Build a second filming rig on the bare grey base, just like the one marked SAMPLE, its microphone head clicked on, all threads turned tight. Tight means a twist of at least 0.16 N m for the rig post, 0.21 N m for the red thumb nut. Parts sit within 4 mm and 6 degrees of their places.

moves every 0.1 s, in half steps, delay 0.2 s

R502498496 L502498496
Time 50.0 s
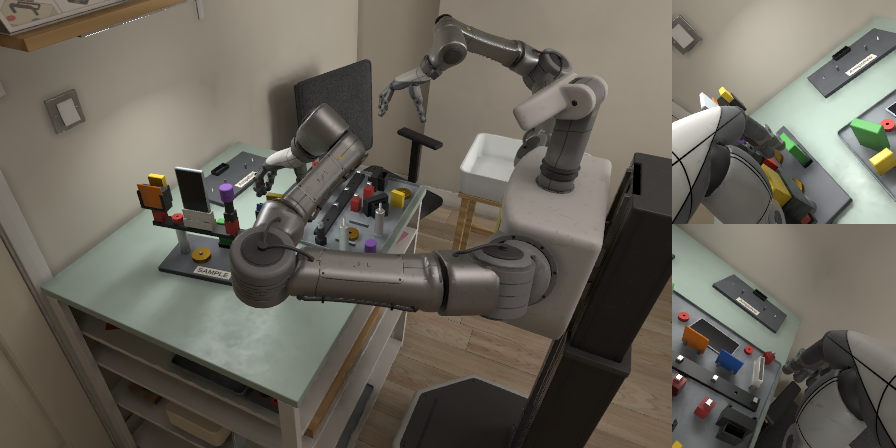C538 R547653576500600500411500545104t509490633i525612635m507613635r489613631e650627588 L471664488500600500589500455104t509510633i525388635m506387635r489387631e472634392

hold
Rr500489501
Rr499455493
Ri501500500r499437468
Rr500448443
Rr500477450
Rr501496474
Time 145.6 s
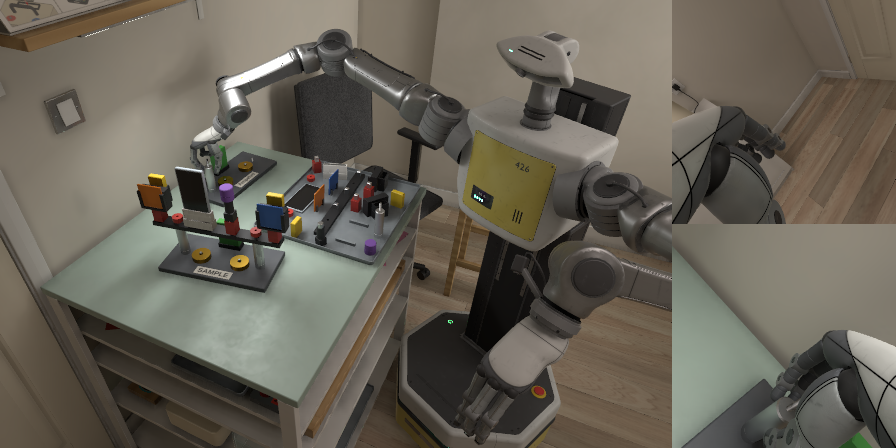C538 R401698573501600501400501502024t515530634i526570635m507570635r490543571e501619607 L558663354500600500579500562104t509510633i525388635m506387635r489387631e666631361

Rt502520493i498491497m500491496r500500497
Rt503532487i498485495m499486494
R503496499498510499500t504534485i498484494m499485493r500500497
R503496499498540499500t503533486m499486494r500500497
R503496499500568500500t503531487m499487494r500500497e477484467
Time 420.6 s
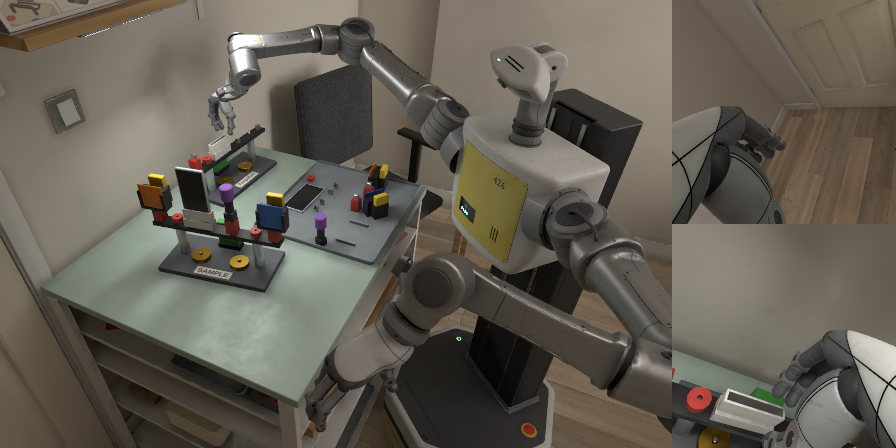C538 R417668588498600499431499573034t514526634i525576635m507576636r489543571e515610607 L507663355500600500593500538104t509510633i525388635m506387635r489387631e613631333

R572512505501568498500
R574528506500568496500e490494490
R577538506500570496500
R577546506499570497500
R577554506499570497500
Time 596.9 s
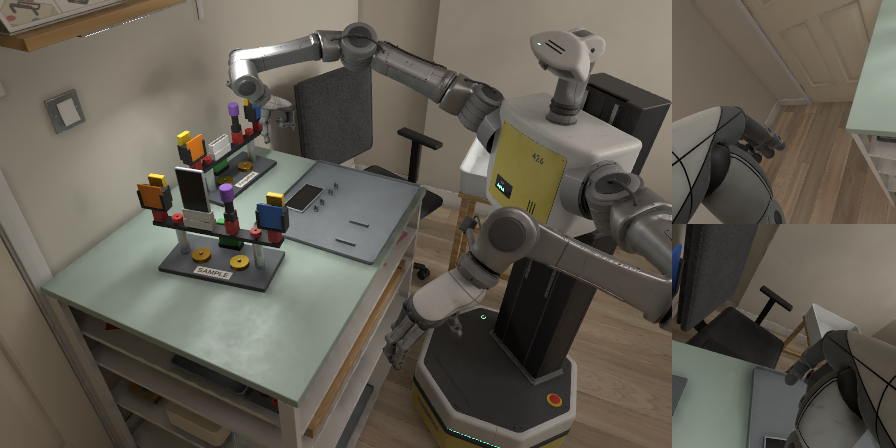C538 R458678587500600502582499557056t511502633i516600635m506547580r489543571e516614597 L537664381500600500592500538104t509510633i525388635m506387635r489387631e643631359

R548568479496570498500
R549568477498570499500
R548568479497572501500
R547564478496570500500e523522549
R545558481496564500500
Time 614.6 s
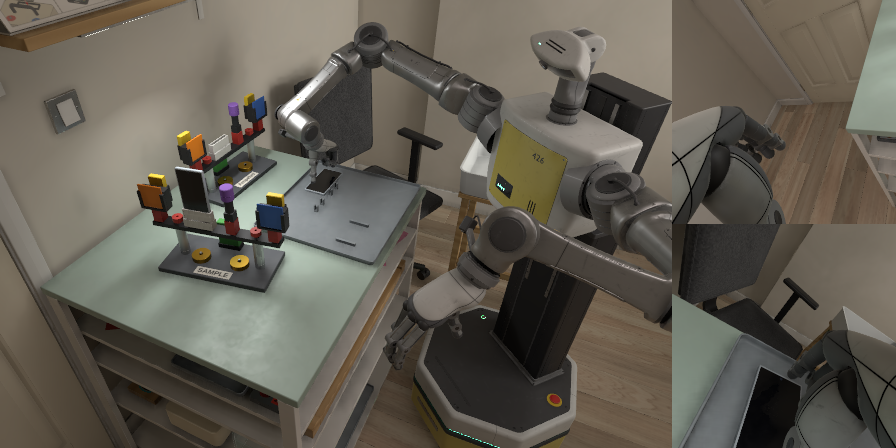C538 R489710593500600500566500575065t510496634i516606636m507547581r490544572e527618620 L537664381500600500592500538104t509510633i525388635m506387635r489387631e643631359

R512496516500568500500t501504500
R512498516498568499500t500501500e508508514
R511500513498568499500t500505501i500494501m500500497r500500498e513510518
R511502513500568500500t500501500i500499500m500500499r499500500e517512523
R513506514500566500500t500503500i500498500r500500499e519510524
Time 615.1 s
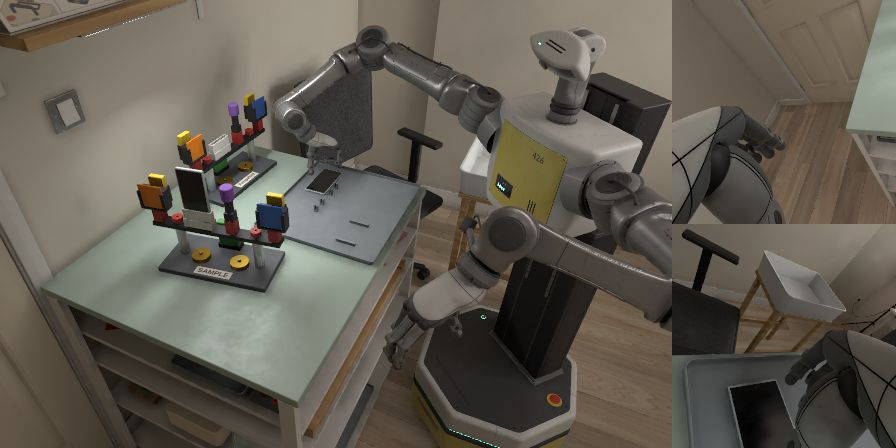C538 R491709596501600500598499522058t510500634i516601636m507547581r490544571e531621625 L537663381500600500592500538104t509510633i525388635m506387635r489387631e643631359

R513508514498564499500t500503500i500497500m500500498r500500497
R511508513498560499500t500498500i500502500m500500501r500500501
R509508512500550500500t500498500
R507506508499534502500r500500502
R505504503499520502500
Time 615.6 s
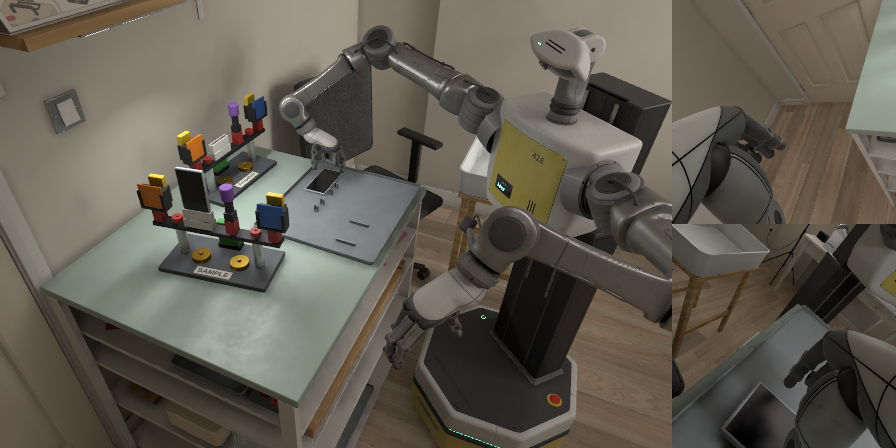C538 R494711600502600500593498464054t511503634i516598636m507547579r489543570e537623632 L537663381500600500592500538104t509510633i525388635m506387635r489387631e643631359

hold
hold
hold
hold
hold
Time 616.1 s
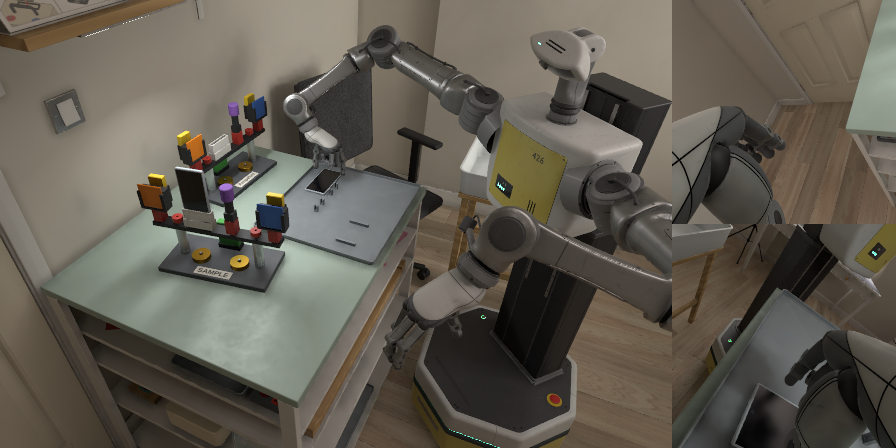C538 R494712600502600499588498452056t511502634i516600636m507547580r489544571e539623634 L537663381500600500592500538104t509510633i525388635m506387635r489387631e643631359

hold
R504498497
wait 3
R502500501495500502500t500501500i500499500
R503502504488500505500t500501500i500498500
R504508505488500505500t500505500i500495500m500500497r500500497
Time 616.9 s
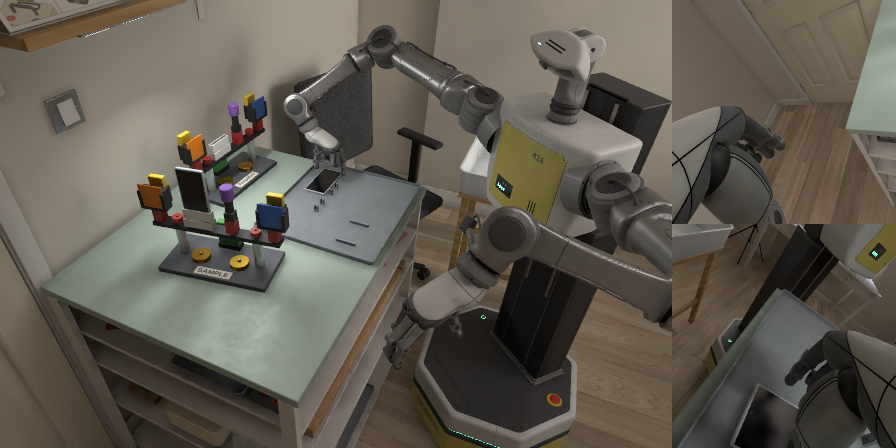C538 R494712600501600498588498452056t511502634i516600636m507547580r489544571e539623634 L537664381500600500592500538104t509510633i525388635m506387635r489387631e643631359

R504514502491500504500t500500499i500500499m499500500r500499500
R502522501494500503500t500501500i500499500m500500501r500500501
R502524501t500498500i500502500
R503514499t500499500
hold
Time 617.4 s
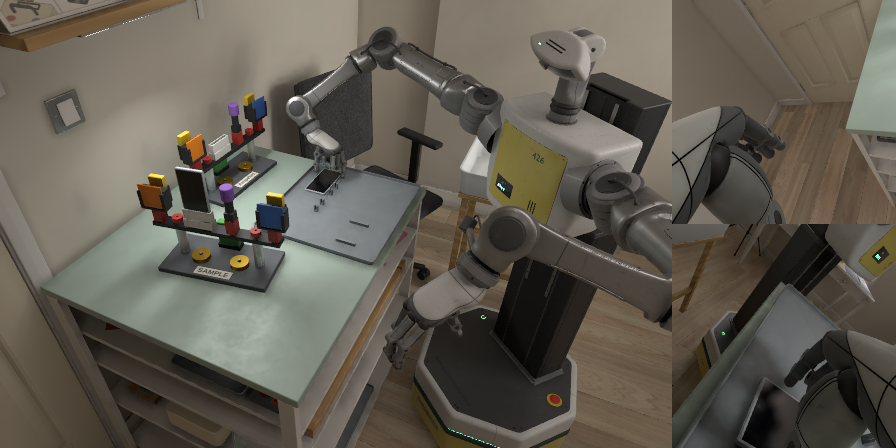C538 R494717600498600490588497453053t511504634i516598636m507547580r489543571e540625635 L537663381500600500592500538104t509510633i525388635m506387635r489387631e643631359

Ri500501500
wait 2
R502502501
Rt500502500i500499500
Rt501505500i500496500
Ri500492500
Rt501506500i500496500
Ri500496500
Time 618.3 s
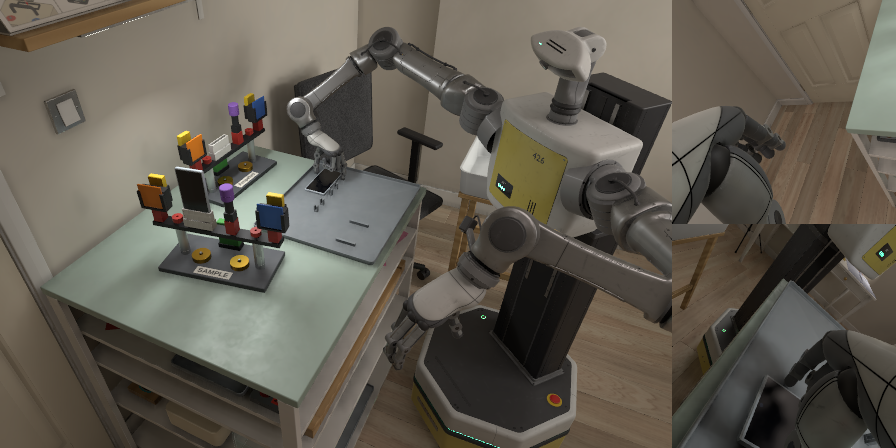C538 R494717600497600491588498452052t511504634i516595636m507547580r489544571e541625635 L537664381500600500592500538104t509510633i525388635m506387635r489387631e643631359

Rt501506501i500496500
Rt501507501
R503502499i500496500
Rt501505500i500501500
hold
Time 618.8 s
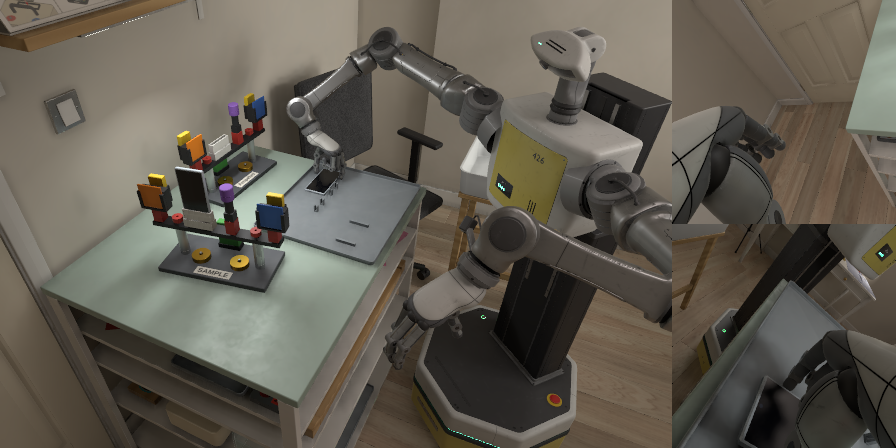C538 R494717600497600491588498452049t511504634i516592636m507547580r489544571e541625635 L537663381500600500592500538104t509510633i525388635m506387635r489387631e643631359

hold
Rt501506500
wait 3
Rt501506501
hold
hold
Rt501505500
hold
Rt500504500i500497500m500500499r500500499
Rt500508501i500493500m500500497r500500497
Rt500508501m500500496
Rt501509500i501494500r500500497
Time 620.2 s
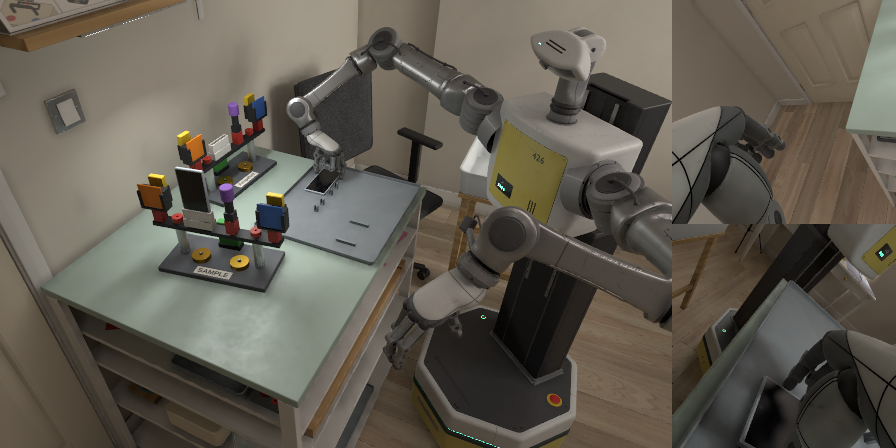C538 R494717600497600491588498452049t511505634i516591635m507547579r489544570e540625635 L537663381500600500592500538104t509510633i525388635m506387635r489387631e643631359

Rt501509500m500500497r500500497
R503502499t501509500m500500497r500500497
R504500500501500498500t500509500i500494500m500500497r500500497
R503494499505500496500t500509500m500500497r500501497
R502486496510500494500t500509500m500500497
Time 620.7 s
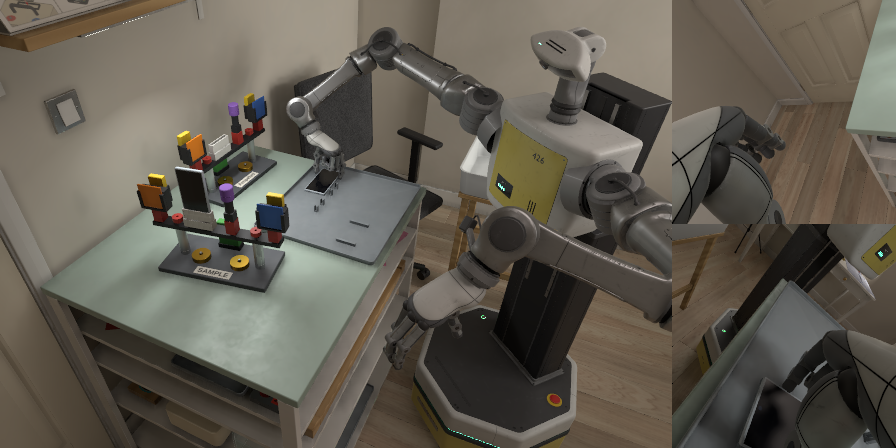C538 R494717600497600491588498452047t511505634i516589636m507547574r489544565e540625635 L537664381500600500592500538104t509510633i525388635m506387635r489387631e643631359

R500482496513500493500
R501480494516500493500t500507500m500501498r500501499
R499480493515500494500
R498484495512500495500
R502490496506500497500
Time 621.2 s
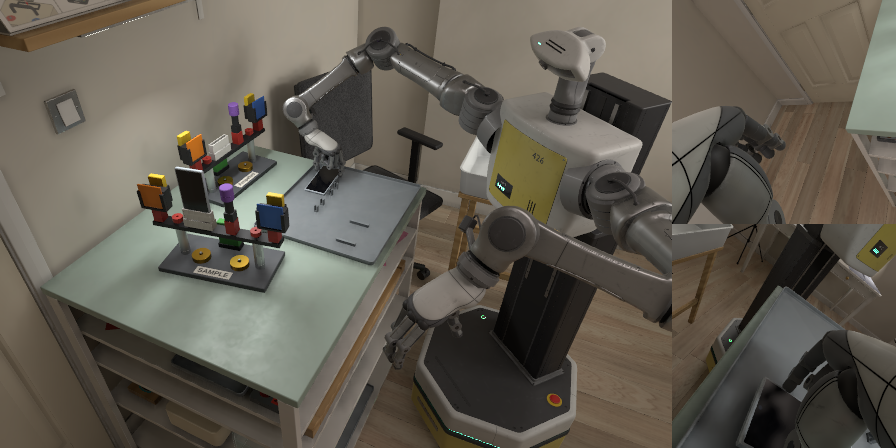C538 R494713600503600502588499452046t511507634i516590636m507548570r489545563e538624632 L537663381500600500592500538104t509510633i525388635m506387635r489387631e643631359

R504496502
R508498514
R515498527
R520496534
R521496537
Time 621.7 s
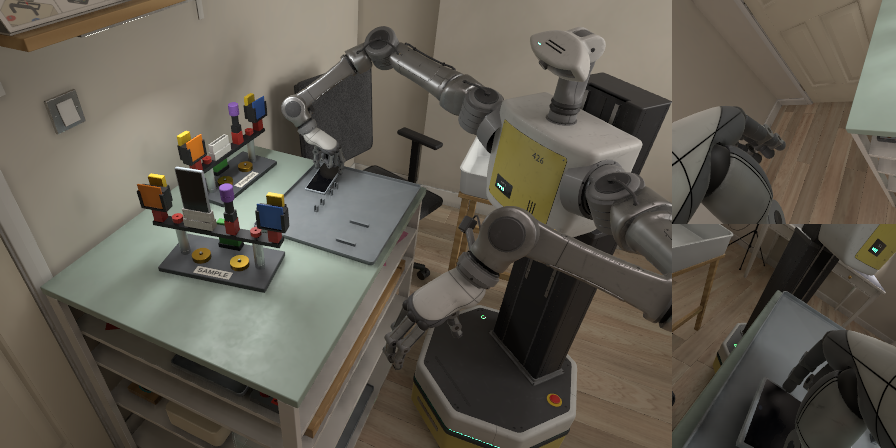C538 R495713602504600505588499452046t511507634i516590636m507548570r489545563e538623633 L537664381500600500592500538104t509510633i525388635m506387635r489387631e643631359

R520498534t500507500
R518500530500502500500t500507500
R512504520496502503500t500507500
R508506511494500503500t500507500
R504502505494500503500t500507500
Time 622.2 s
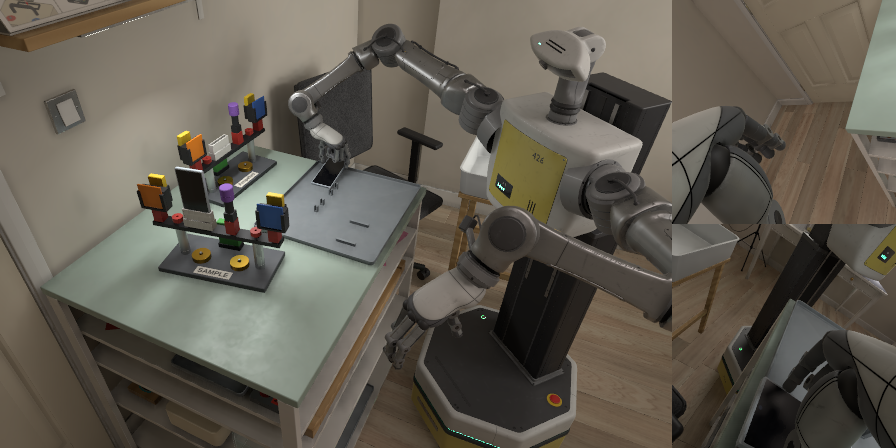C538 R499713611504600504587499451046t511507634i516590636m507548570r489545563e544623637 L537663381500600500592500538104t509510633i525388635m506387635r489387631e643631359

R503500499t500507500
R503500499497500501500t500507500
R503502499497500501500t500507500
R502500501497500501500t499507500
Rt500505500i501495500
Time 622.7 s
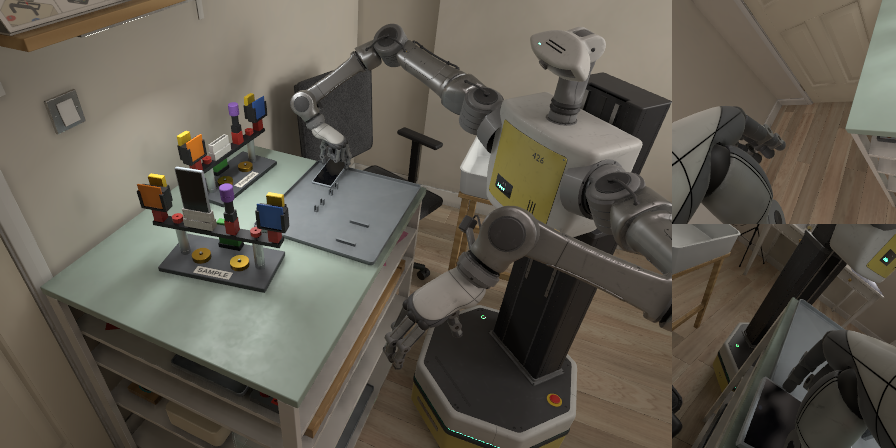C538 R500714611502600500587498451046t511507634i516590636m507548570r489545563e545623638 L537663381500600500592500538104t509510633i525388635m506387635r489387631e643631359

Rt500502500i500498500
Rt500499500i500501500
hold
Rt500499500i500501500
Rt500499500i500501500
Rt500497500i500503500
Rt500496500i500503500
Rt500498500i500505500m500499504r500499503
Ri500504500m500499506r500499505
R503500499t500502500m500499507r500499506
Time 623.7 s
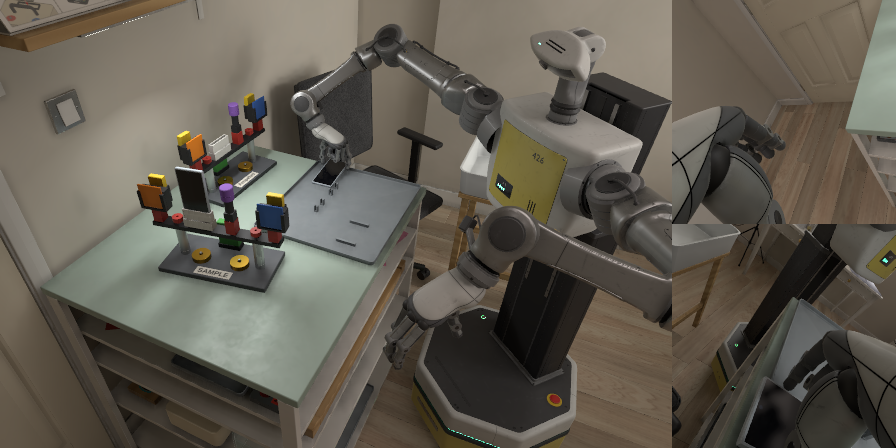C538 R499714611502600499587498451053t511502634i516594636m507548570r489545563e545623638 L537663381500600500592500538104t509510633i525388635m506387635r489387631e643631359

R503504499m500500506r500499505
R503508499
R503506499r500500502
Rm500500501r500500501
hold
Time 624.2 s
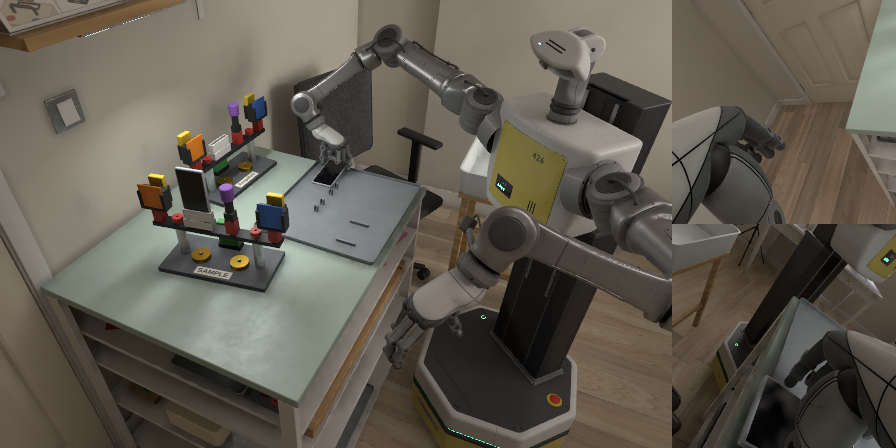C538 R500716611502600499587498451053t511504634i516597636m507547579r489543570e544624638 L537663381500600500592500538104t509510633i525388635m506387635r489387631e643631359

hold
R501498503499496502500
R501498503499494502500t500502500
Rt501506500i500497499
R500496500i500493499
Rt501505500i500496500
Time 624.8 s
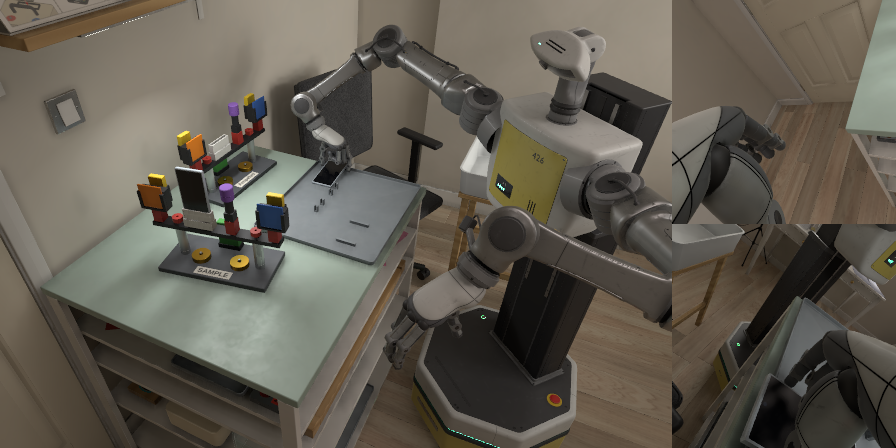C538 R499716611502600499589498454051t511505634i516597636m507547580r489544571e544624638 L537663381500600500592500538104t509510633i525388635m506387635r489387631e643631359

Rt500499500
R503498499t500505500i500495500
R503496499503500499500t500508500i501491500m500500496r500500497
R500480496505500498500t500508500
R497460489509500496500t500508500r500500497e492484489
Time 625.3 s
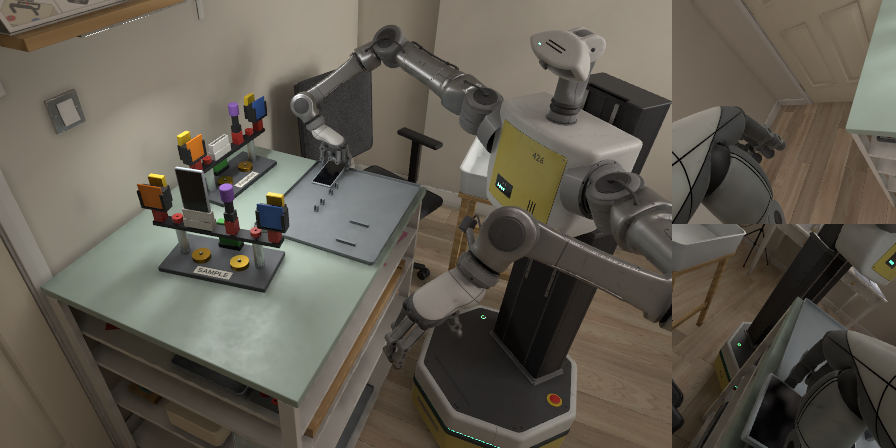C538 R499716612502600500589498454045t512509634i516592635m507547579r489544570e544624638 L537663381500600500592500538104t509510633i525388635m506387635r489387631e643631359

R494444481515500494500t500508500m500500497r500500497
R492436473517500493500t500508500m500500497r500500497
R489438466518500492500t500508500m500500497r500500497
R485444460516500491500t500508500m500500497r500501497
R482450454516500491500
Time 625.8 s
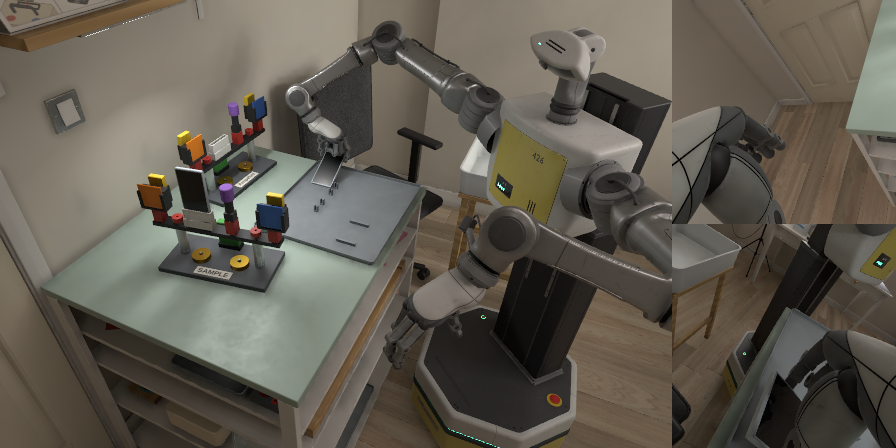C538 R497701606508599514589499454045t512509634i516592635m507547573r489544565e541620634 L537663381500600500592500538104t509510633i525388635m506387635r489387631e643631359

R480456450518500492500t500508500m500501497r500501498
R478462445517500493500
R477470442517500493500
R480478448515500494500
R485482457509500496500
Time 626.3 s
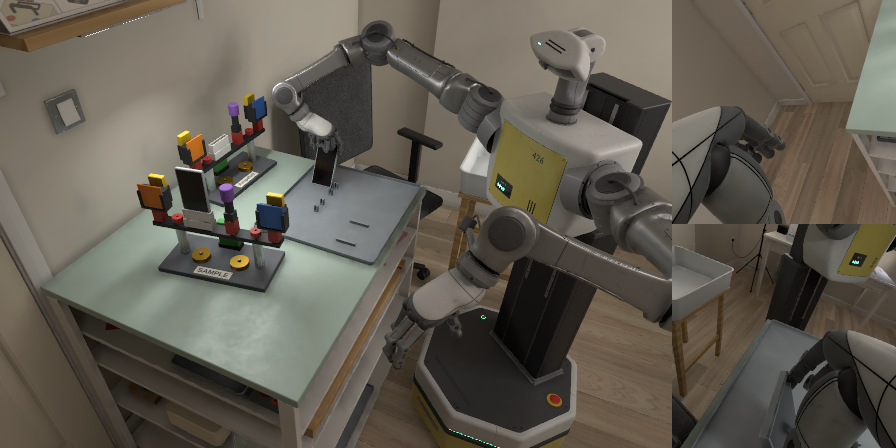C538 R491692594514595528588500453045t512509634i516592635m507548570r489545562e531618623 L537663381500600500592500538104t509510633i525388635m506387635r489387631e643631359

R490476472504500497500
R495472484e488490480
R499478493
hold
hold
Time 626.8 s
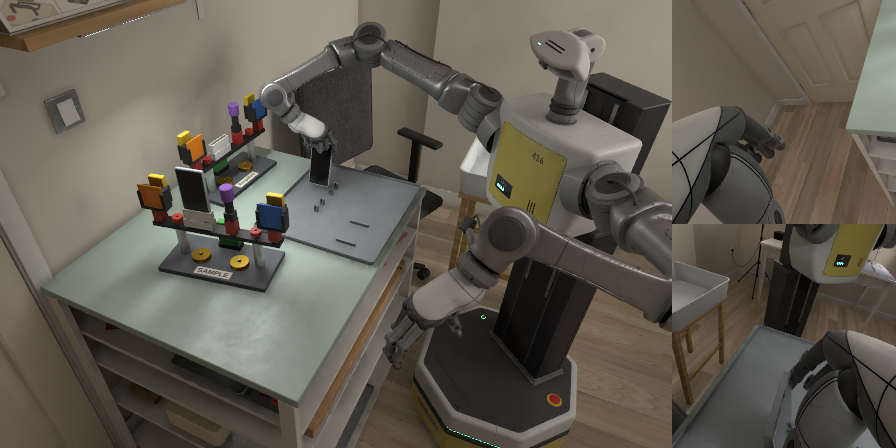C538 R488686587516593532589500454045t512509634i516592635m507548570r489545562e526616617 L537663381500600500592500538104t509510633i525388635m506387635r489387631e643631359

hold
hold
R501492519502494501500t501510500i500490500r500501500
R497486539503488499500t502516499i501484499
R493478562503480499500t502520498i501480498r500501499
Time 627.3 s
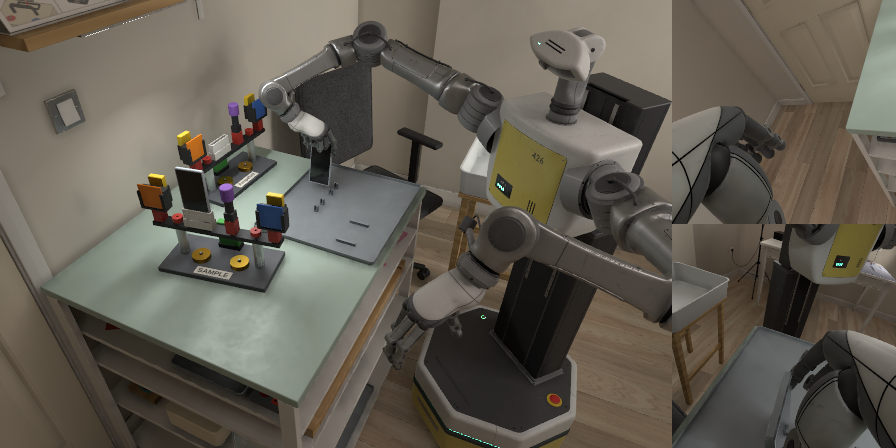C538 R488686588516593532589500455045t512509634i516592635m507548570r489545562e527616617 L537664381500600500592500538104t509510633i525388635m506387635r489387631e643631359

R491472579504474500500t502520498m500500499
R489466590505472498500t502520498
R488464592505470498500t502519498m500500499r500501499e509478500
R487462594507470499500t502519498e511462492
R487460594508470502500t502519498e513460493
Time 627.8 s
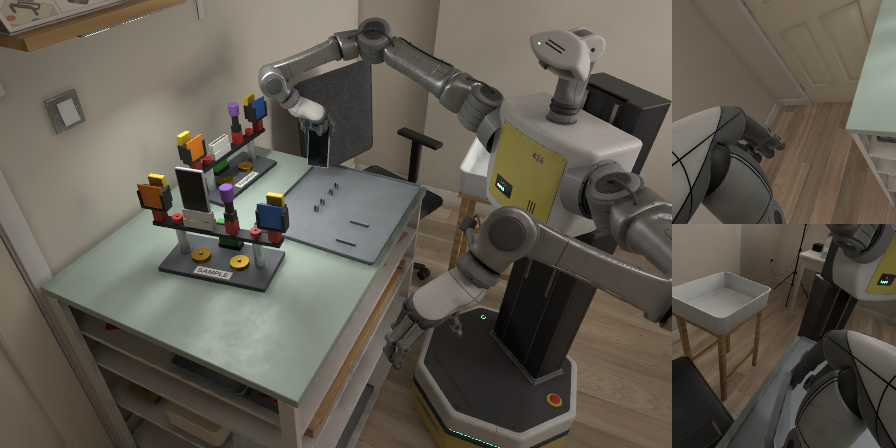C538 R485680610509592537597500476044t512510634i516591635m507548569r489546561e530613620 L537663381500600500592500538104t509510633i525388635m506387635r489387631e643631359

R489460594508468502500t502519498e515470501
R489462594507468499500t502519498e517480507
R491464591507472499500t502519498e516486509
R492470582506474501500t502519498e515496515
R492476564506478501500t502519498m500501499e514504517
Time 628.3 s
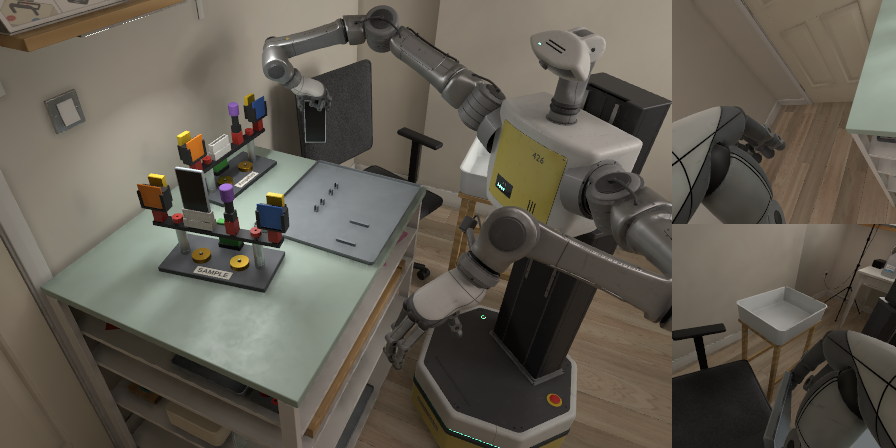C538 R481670635498590543600501503044t512510634i516591635m507548568r489547560e535606622 L537663381500600500592500538104t509510633i525388635m506387635r489387631e643631359

R497482544506484501500t502519498e509502509
R499490522504492502500t502519498
Rt502519498
Rt502519498
Rt502519498
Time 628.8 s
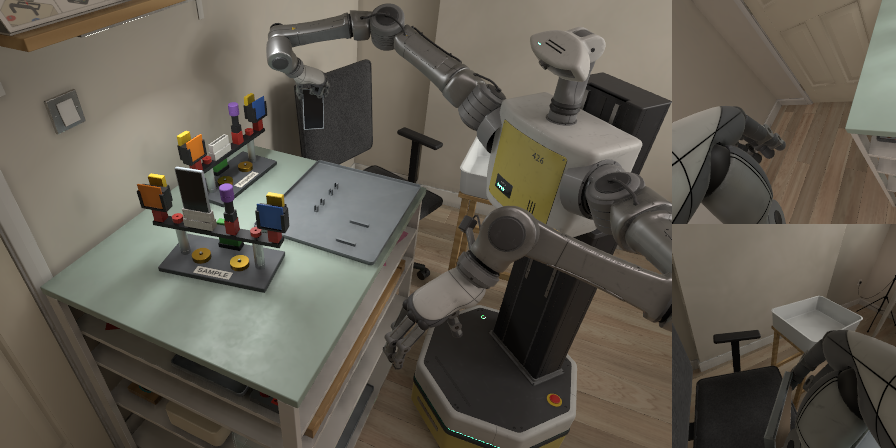C538 R479667645492589544599501514044t512510634i516591635m507549567r489547560e539606626 L537663381500600500592500538104t509510633i525388635m506387635r489387631e643631359

Rt502519499
Rt502519499 B504505504
Rt502519498 B512514511
Rt502520498 B520524520
Rt502520498 B527533527
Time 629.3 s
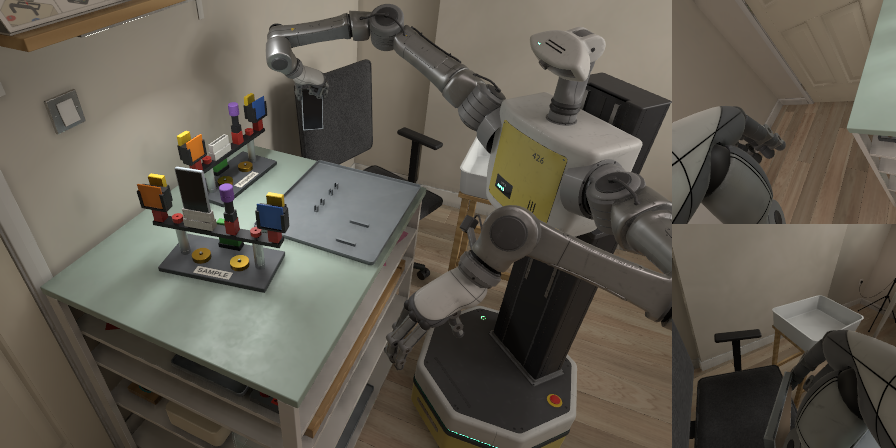C538 R477668641491589544599502516044t512510634i516591635m507549567r489547560e536606621 L538662378500600499592500539104t509510633i525388635m506387635r489387631e644631356

Rt501519498 B533541532
Rt501519498 B538547536
Rt501520498 B540550539
Rt501520498 B540551540
Rt501520498 B538549539
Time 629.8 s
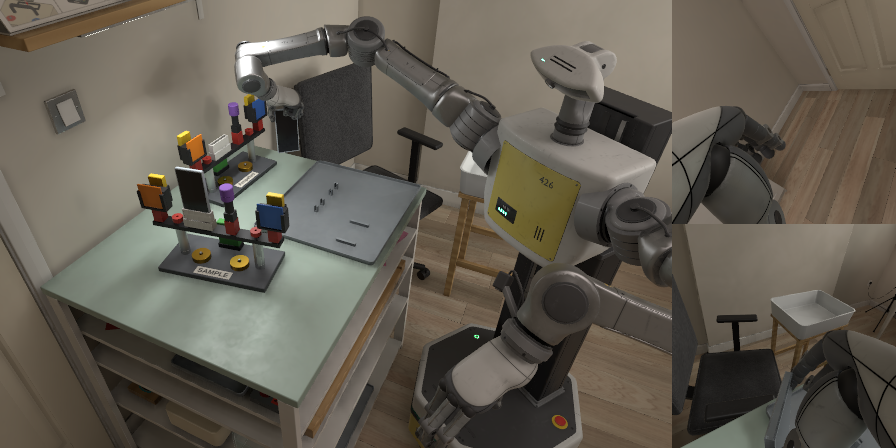C538 R455667591486589543596501528044t512510634i516591635m507549567r489547560e517606580 L548664338500600500586500550104t509510633i525388635m506387635r489387631e657631330

Rt501520498 B536545537
Rt501520498 B532540532
Rt501520498 B526533526
Rt501520498 B518523519
Rt501520498 B511513511
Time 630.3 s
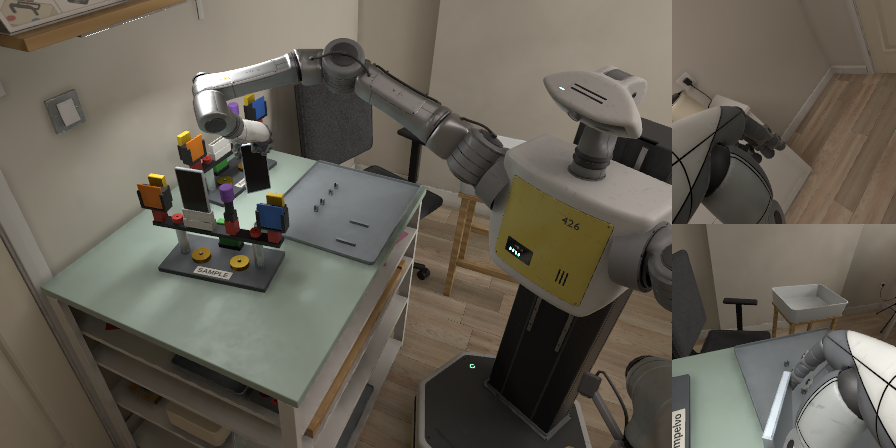C538 R441667538481589542592501539044t512510634i516591635m507549567r489547560e503606536 L565664298500600500579500561104t509510633i525388635m506387635r489387631e673631305

Rt501520498
Rt501520498
Rt501520498
Rt501520498
Rt501520498
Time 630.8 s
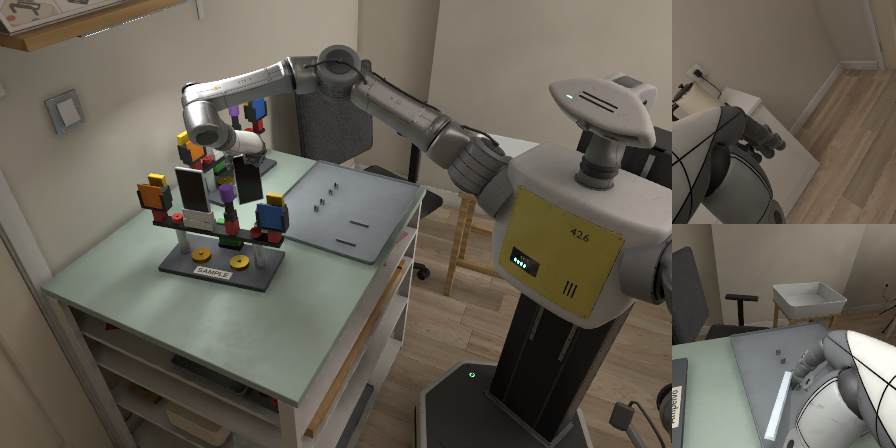C538 R439667532480589541591502541044t512510634i516591635m507549567r489547560e502606529 L567663294500600500578500562104t509510633i525388635m506387635r489387631e676631302

Rt501520498
Rt501520498
Rt501520498
Rt501520498
Rt501520498
